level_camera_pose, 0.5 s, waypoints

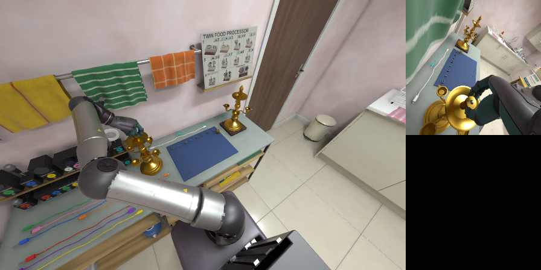R -348 512 471, 1 100 0, 96 -1 27, 22, tips 17 27 124, 24 64 125, 6 64 124, -10 43 56, -22 42 50. Base. Camera 1654, 0 74 68, 100 0 0
R413628368501600500596499527022t500500500i500500500m500500500r500500500l500500500 B500500500

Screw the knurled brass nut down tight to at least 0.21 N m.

R413628368500600500556500583032t500495500i500504500m499505500l501500501
